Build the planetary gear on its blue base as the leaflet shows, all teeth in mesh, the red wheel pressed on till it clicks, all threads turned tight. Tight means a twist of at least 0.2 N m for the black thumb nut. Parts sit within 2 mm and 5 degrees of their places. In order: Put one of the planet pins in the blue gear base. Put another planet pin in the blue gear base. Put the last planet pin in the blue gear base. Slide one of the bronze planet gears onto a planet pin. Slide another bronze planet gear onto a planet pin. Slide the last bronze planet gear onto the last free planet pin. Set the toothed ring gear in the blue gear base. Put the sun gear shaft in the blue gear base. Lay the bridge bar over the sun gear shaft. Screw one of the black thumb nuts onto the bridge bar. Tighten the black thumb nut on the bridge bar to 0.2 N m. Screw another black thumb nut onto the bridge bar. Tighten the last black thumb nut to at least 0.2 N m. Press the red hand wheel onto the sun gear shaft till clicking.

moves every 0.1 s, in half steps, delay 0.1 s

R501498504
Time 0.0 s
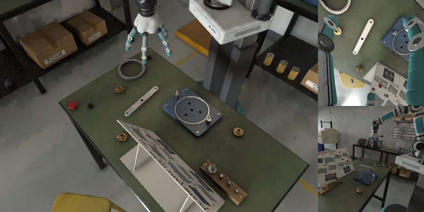C554 R486665446500600500540500408158t500410647i585472647m553573647r447573647l415472647e549562515

B503502505
B511506519
B522512536
B531518551
B537523561
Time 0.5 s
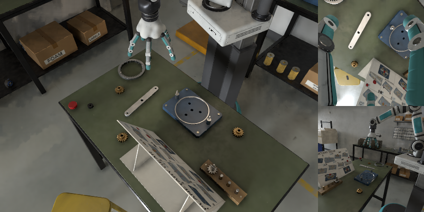C554 R489665434500600500547500412158t500410647i585472647m553573647r447573647l415472647e547562509

B539524565
B537523563
B532520556
B525516543
B515509526
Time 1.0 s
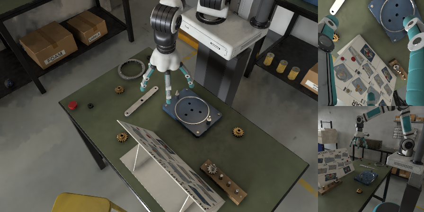C554 R504665395500600501566500424158t500410647i585472647m553573647r447573647l415472647e544562483

hold
hold
hold
hold
hold
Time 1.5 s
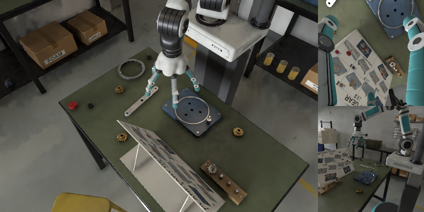C554 R506665392500600500568500426158t500410647i585472647m553573647r447573647l415472647e544562478

hold
hold
hold
R508492493500504500500t500503500i497501500m498498500r502498500l503501500
R520486478500508500500t500506500i494502500m496495500r504495500l506502500
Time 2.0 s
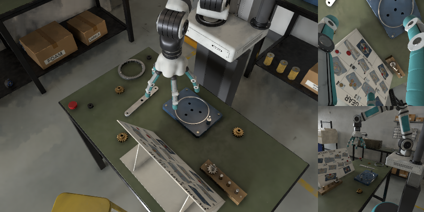C554 R507665391500600500567500426158t500411647i585472647m552572647r448572647l415472647e544562477

R541486458498510501500t500509500i492503500m495493500r505493500l508503500
R556488441498510501500t500510500i491503500m494492500r506492500l509503500
R566492428500512500500t500509500i490503500m494492500r506492500l510503500
R572494420499512498500t500507500i490503500m494491500r506491500l510503500
R576496419499512498500t500505500i490503500m494491500r506491500l510503500
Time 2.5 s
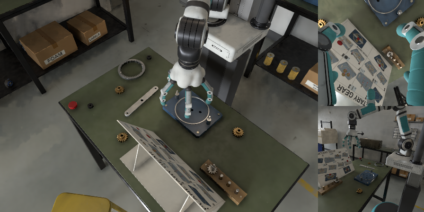C554 R520662376500600500560501420135t500424647i572477647m544561647r456561647l428477647e545565470

R574496419498514501500t500505500i490503500m494491500r506491500l510503500
R574498419498514501500t500506500i490503500m494491500r506491500l510503500
R574498419497514499500t500507500i490504500m494491500r506491500l510504500
R574500419499514498500t500508500i489504500m493491500r507491500l511504500
R574506419499514498500t500509500i489504500m493491500r507491500l511504500
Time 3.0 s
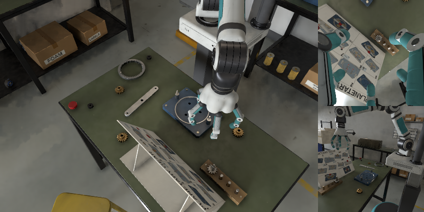C554 R540662353500600500549501413107t500434647i557482647m535548647r465548647l443482647e549573453

R572522422497514499500t500509500i489503500m493491500r507491500l511503500
R568538428497514499500t500509500i489503500m493491500r507491500l511503500
R560556435498514501500t500509500i489503500m493490500r507490500l511503500
R552574444498514501500t500509500i489504500m493490500r507490500l511504500
R542588456497514499500t500510500i489504500m493490500r507490500l511504500
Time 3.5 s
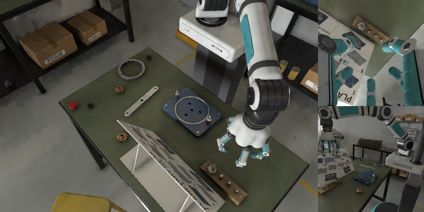C554 R558673332499600501537501407074t500448647i540487647m525534647r475534647l460487647e556590434

R532596465497512499500t500511500i489504500m493491500r507491500l511504500
R524602473497512499500t500511499i489504499m493491499r507491499l511504499
R521606480497514499500t500511499i488504499m493490499r507490499l512504499
R514608487498514501500t500511500i494502500m497495500r503495500l506502500
R509608490498512501500t500511500i495501500m497496500r503496500l505501500
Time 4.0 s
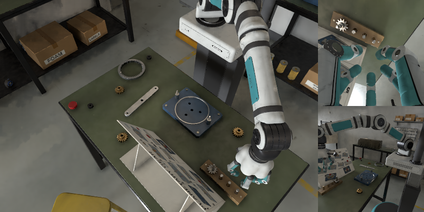C554 R566700323500600500524500403040t500465646i524492647m514520647r486520647l476492647e559609423

R505602496498510501500t500511500i496501500m498497500r502497500l504501500
R502590499497510499500t500506499i498500499m499499499r501499499l502500499
R501566502499510498500t500507497i487504494m492489494r508489494l513504494
R501542504500510500500t500501500i499501500m499499500r501499500l501501500
R501518504498506501500t500502501
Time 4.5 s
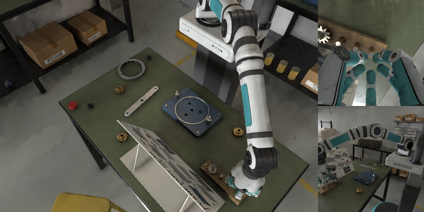C554 R567724321500600501515501401020t500479645i515495644m509513644r491513644l485495644e560624417

Rt500509496i490504494m494491494r506491494l510504494
R499496503t500499501i502499501m501502501r499502501l498499501
Rt500499500i500499500m500501500r500501500l500499500
R499500504t500506497i492503495m495493495r505493495l508503495
R501510504500502500500t500500501i504499502m503503502r497503502l496499502
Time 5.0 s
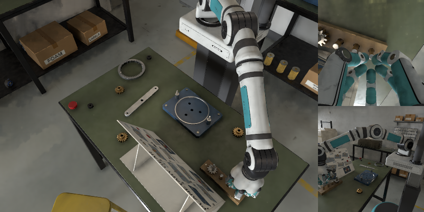C554 R567726321500600500513500401018t500480645i515495645m509513645r491513645l485495645e561625417

R501520502500504500500r496505503
R501530502500504500500
R499532503
R499530504500502500500
R499522504t500501500i499500500m499499500r501499500l501500500
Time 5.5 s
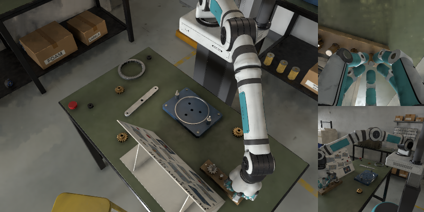C554 R567733321500600500510500401023t500480646i518494646m512515646r488516646l482494646e561630416

R501512504t500505500i496501500m497497500r503496500l504501500
R501504502m497496500
Rt500505500i496501500m497496500r503496500l504501500
Rt500505500i495502500m497496500r503496500l505502500
Rt500505500m497496500r503496500
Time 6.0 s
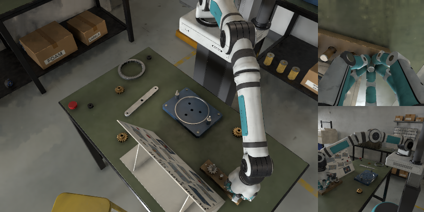C554 R567736321500600500510500400013t500486646i514495647m509512647r491512647l486495647e561633415

Rt500505500i495502500m497496500r503496500l505502500
Rt500499500i499500500m500500499r501499500l505502500
Rt500502499i497501499m498497499r502498499l502501499
Rt500508496i490503494m493490494r506491494l509503494
Rt500514492i482506488m488484488r511485488l516505488
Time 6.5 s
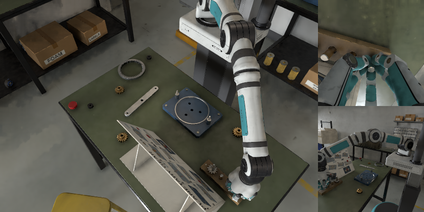C554 R567736321500600500510500400009t500488647i512496648m508511648r493510648l489496648e561633415

Rt500517490i478507485m486480484r514481485l521507485
Rt500516490r513482485
R499494504m487481485
R500494506
R500494506
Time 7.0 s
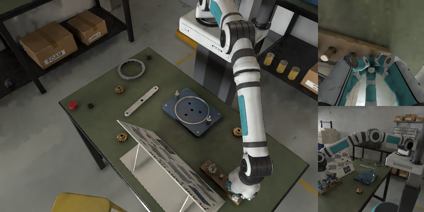C554 R567736322500600500510500400006t500489647i511496647m507509647r493509647l490497646e561632415

hold
hold
R499482504
R500466506
R498448511
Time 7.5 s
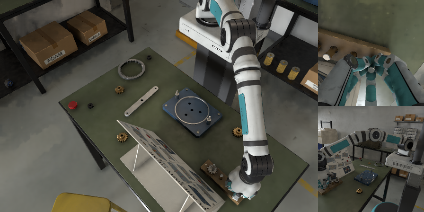C554 R567734322500600500510500400006t500489647i511496647m507509647r493509647l490497646e561631416

R491440524499500498500
R483442548
R475452574500500500500
R470466591
R467476600
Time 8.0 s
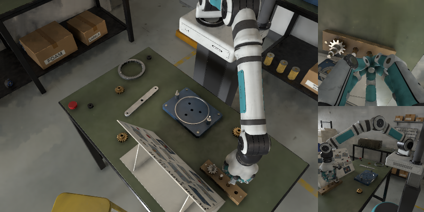C554 R563721334501600499510499400006t500489647i511496647m507509647r493509646l490497646e559610422

R466486603
R464490604i480508486r513483486l520505487
R465496605
R465498605
R466498603
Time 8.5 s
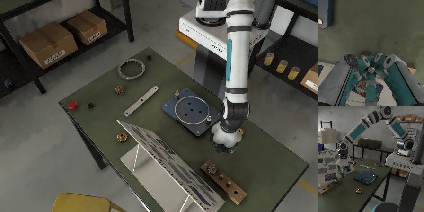C554 R553718361501600499510499400006t500489647i511497647m507509647r493509647l490497646e554588436

R466498603
R464498604
R464498604
R464498604
R466498605
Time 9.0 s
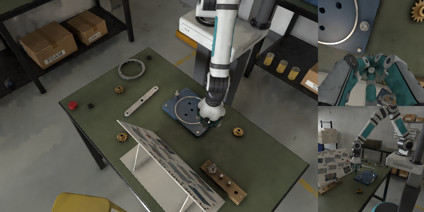C554 R544718388501600499510499401006t500489647i511497647m507509647r493509647l490497646e550576449

R466500605
R464504604
R463510602
R465516601
R470528591501498502500
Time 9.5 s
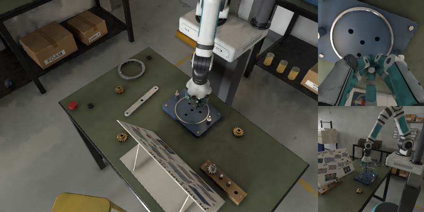C554 R534720416501600499510499401006t500489647i511497647m507509647r493509647l490497646e546568462

R477540574
R486542545m488480484l519506486
R492536520
R498520507
R499506504500500500500
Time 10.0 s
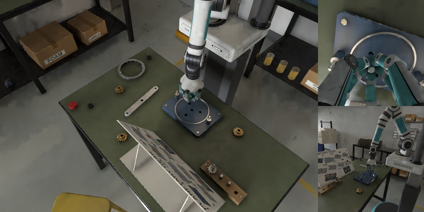C554 R530730429500600500511500401006t500489647i511497647m507509647r494509646l490497646e540570460

hold
hold
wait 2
R500498500
R500500500r513484486l519506487
hold
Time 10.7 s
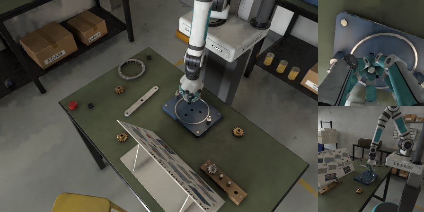C554 R530730429500600500511500401006t500489647i511497647m507509647r494509646l490497646e540571459

hold
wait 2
R501502502
R500506500
R500510500
R499510503
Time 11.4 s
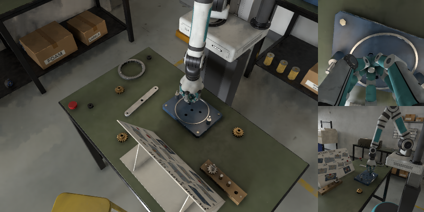C554 R530732429500600500511500401006t500489647i511497647m507509647r494509646l490497646e539572458

R499508503
R501508502
R501508502
R499508503
R499508503
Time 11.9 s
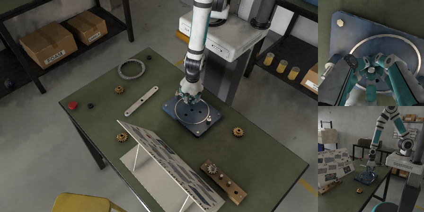C554 R530734429500600500511500401006t500489647i511497647m507509647r494509646l490497646e538574455

R501508502
R501506502t501516490i479508485r513484487l518506488
R499504503
R499502503
hold
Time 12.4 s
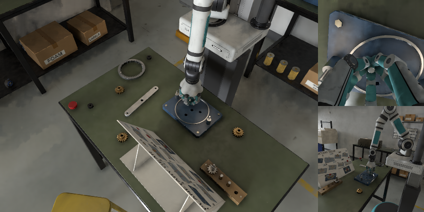C554 R530737429500600500511500401006t500489647i511496647m507509647r494509646l490497646e538575453

hold
R499498503
hold
hold
hold
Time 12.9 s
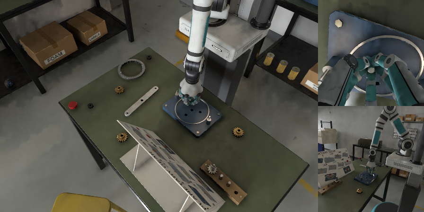C554 R530736429500600500511500401006t500489647i511497647m507509647r494509646l490497646e538575453

R501500502t501511493i485506490m491486490r510489491l513504492
Rt500503499i495502498m497496498r503497498l504501498
Rt500499500i501500500m501500500r499500500l499500500
hold
R501500502t500499499m500500499r500501499l500500499
R501496502i500500499m500501499r500501499l499500499
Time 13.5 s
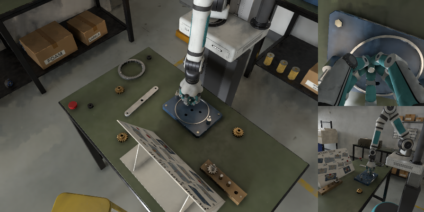C554 R530736429500600500511500401010t500487647i513496647m508511648r492510647l488496647e538575453

R501484502t500497499i503499499m502503499r498503499l497499499
R501470502t500493500i507498500m504506500r496506500l493498500
R502452495t500493500i507498500m504505500l493498500
R506442481t500496500i504499500l496498500
R515446452m501501500r499501500l498499500
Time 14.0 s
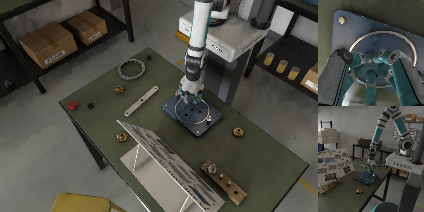C554 R530729427500600500511500401023t500480647i519494646m511515647r489516646l482494646e540571458

R524458424l500500501
R529472407
R531482400
R531490400
R531494400
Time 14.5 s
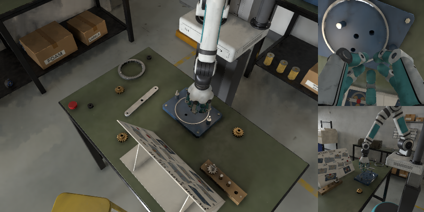C554 R537720404500600500511500401024t500480646i519494646m512516647r488516646l481494647e546570458

R529496401500498500500
R531496400
R532498402
R532500402
R531498400
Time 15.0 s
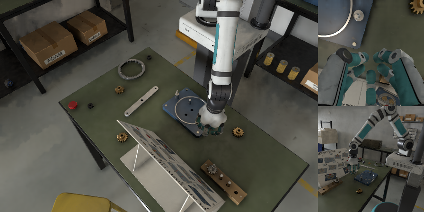C554 R546720377500600501512501401024t500480646i519494646m512516647r488516646l481494647e550579445

R531498400
R532500402
R532502402
R531504400
R530506403
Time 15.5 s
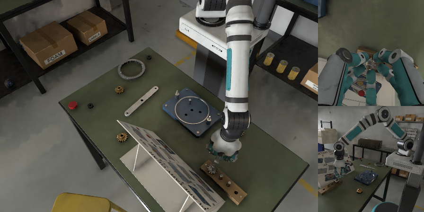C554 R554721349500600501512501401024t500480646i519494646m512516647r488516646l481494647e554594431

R527512412
R525518426
R516522450
R508522474
R502512493
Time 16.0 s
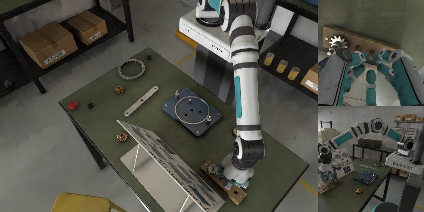C554 R560726329500600501512501401024t500480646i519494646m512516647r488516646l481494647e557614420

hold
R501496502
hold
hold
R501508504
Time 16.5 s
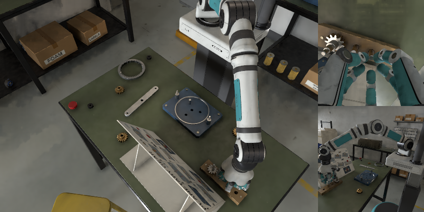C554 R560727328500600500512500401024t500480646i519494646m512516647r488516646l481494647e558617419

R501518504
R501528502497502499500
R500530500497504499500
R501528504
R501520504t500501500i499500500m499499500r501499500l502501500
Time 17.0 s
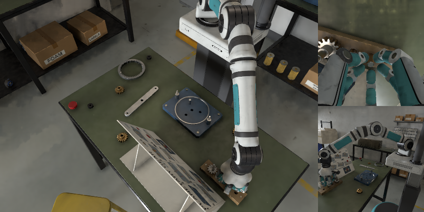C554 R561734328500600500510500401024t500480646i519494646m512516647r488516646l481494647e557620418

R501512502t500504500i496501500m497496500r502497500l505502500
R499506503t500504500l505502500
Rt500504500i496501500m497496500r503496500l506502500
Rt500504500i496501500m497496500r503496500l506502499
Rt500504500i496501500m497496500r503496500l506502499
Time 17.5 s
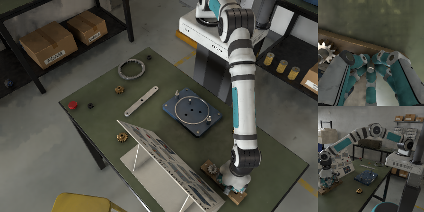C554 R561736328500600500510500400015t500485646i515495646m509512647r491513647l487496647e558623417

Rt500505500i495502500m496496499r503496500l506502499
Rt500499500i500500499m499499499r503496500l501500499
Rt500499499i500500499r503495499
Rt500499499r504495500
Rt500508497i490503496m494492495r505492495l511504495
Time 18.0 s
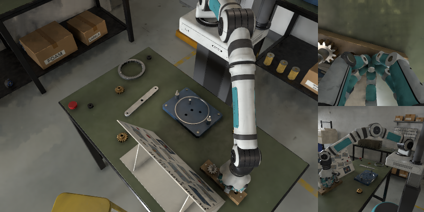C554 R561736328500600500510500400010t500485647i514495647m508510647r494509648l488496647e558623417

Rt500513494i483506491m489486490r509487489l518506490
Rr509487488
R501496504i484505490r509486489
Rt500511494i484505490m491486490l517506489
R499496504i483505490r509486489
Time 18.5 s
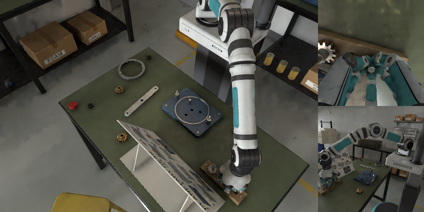C554 R561736328500600500510500400006t500488646i512496647m506509646r495509647l490496647e558622417

Rt500512494m490486490r509485489
Rt500512493i482506489m490485489l518507488
hold
R501490504t500513492i481506488r509484488l519507487
R501476504m489484489
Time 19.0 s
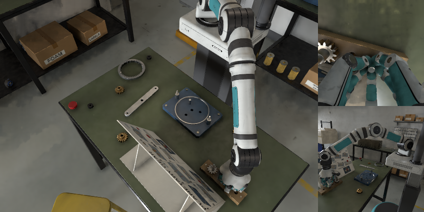C554 R561736328500600500510500400006t500488646i512496647m506509646r495509647l490497647e558622417

R498456507503500501500i481506487m489484488r509483487l520507486
R497438516t500513492i480506487m489483487
R490434537500500500500r510483487l521508486
R480442570t500514492
R471458595t500514491i479507486m488482486r510482486l521508485
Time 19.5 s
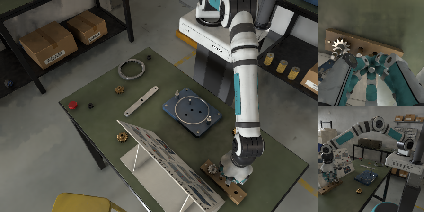C554 R559724334500600500510500401006t500488646i512496647m506509646r495509647l491497647e557611421

R471472605t500515491l522508484
R470486608
R468494609
R465496607
R463496608
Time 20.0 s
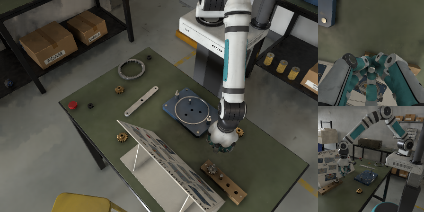C554 R551719362500600500510500401006t500489646i512497646m506509646r495509647l491497647e553588436

R461496607
R458498604
R452498601
R450498600
R445500597
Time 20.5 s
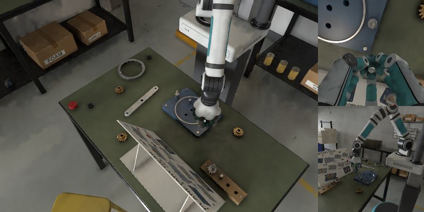C554 R538719392500600500510500401006t500489646i512497646m506509646r495509647l491497647e547574452

R442506594i478507485r509482487l522509484
R445522585
R456542568
R471550546
R487544524
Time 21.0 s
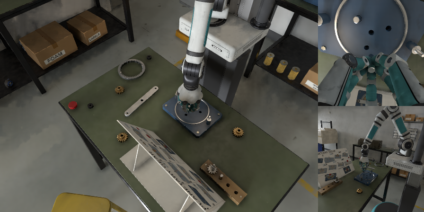C554 R526725411500600500510500400006t500489646i512497646m506509646r495509647l491497647e541572457

R496528508501502502500
hold
hold
hold
Rr508483488l522510483
